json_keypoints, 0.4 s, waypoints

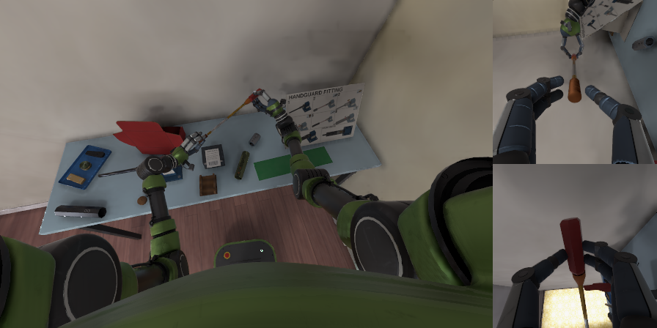R 785 -137 337, 78 62 -3, -2 -3 -100, 19, tips 0 -18 144, 12 18 146, -12 18 146. L 582 128 317, 63 -78 4, 17 8 -98, 32, tips 0 24 145, 12 -25 146, -12 -25 147. Base. Camera 99 -8 961, 46 -6 -88, -12 -99 0
{"right": {"points": [691.2, -211.5, 340.6, 785.3, -136.1, 356.5, 784.6, -137.1, 317.5], "thumb": [0.0, -18.2, 144.4], "index": [11.5, 17.5, 145.8], "middle": [-11.5, 18.4, 145.7]}, "left": {"points": [506.3, 221.3, 311.3, 586.1, 130.2, 291.1, 577.4, 126.0, 342.1], "thumb": [0.0, 24.3, 145.4], "index": [11.5, -24.7, 146.4], "middle": [-11.5, -24.9, 146.5]}, "base": [0.0, 0.0, 0.000]}

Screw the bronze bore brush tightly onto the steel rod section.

{"right": {"points": [691.2, -211.5, 340.9, 785.2, -136.4, 349.4, 784.7, -136.8, 325.4], "thumb": [0.0, 8.6, 131.5], "index": [11.5, -5.5, 135.6], "middle": [-11.5, -7.8, 133.6]}, "left": {"points": [504.4, 223.8, 312.6, 565.0, 117.8, 299.8, 593.7, 142.6, 335.2], "thumb": [0.0, 24.6, 145.0], "index": [11.5, -24.4, 146.4], "middle": [-11.5, -24.3, 146.5]}, "base": [-0.1, -0.1, 0.000]}
